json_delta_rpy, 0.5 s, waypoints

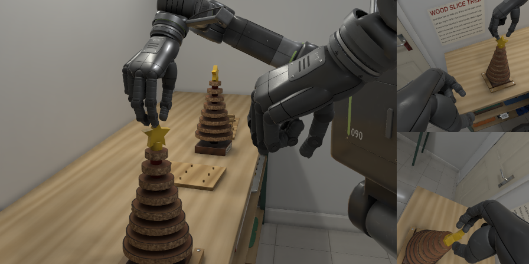R 478 -78 242, 0 -1 -100, 71 70 -1, 24, tips 15 27 124, 24 66 126, 7 67 126, -10 40 66, -21 39 59. L 388 223 273, -18 -36 -91, -89 45 0, 20, tips 15 -22 124, 15 -71 126, 7 -43 74, -10 -40 66, -22 -39 60. Base. Camera 637 672 432, -29 -92 -27, -95 30 1

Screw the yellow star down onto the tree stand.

{"right": {"position": {"x": 1.8, "y": -0.8, "z": -0.7}, "rotation": {"roll": 0.0, "pitch": 0.2, "yaw": 53.4}, "thumb": {"thumb_x": 0.1, "thumb_y": 0.1, "thumb_z": 0.0}, "index": {"index_x": 0.0, "index_y": 0.1, "index_z": 0.0}, "middle": {"middle_x": 0.0, "middle_y": 0.1, "middle_z": 0.0}, "ring": {"ring_x": -0.1, "ring_y": 0.0, "ring_z": 0.0}, "little": {"little_x": 0.3, "little_y": 0.0, "little_z": 0.0}}, "left": {"position": {"x": 0.8, "y": 0.1, "z": -0.5}, "rotation": {"roll": 0.0, "pitch": 0.1, "yaw": 0.0}}, "base": {"forward": 0.0, "left": 0.1, "turn_left": 0.0}}
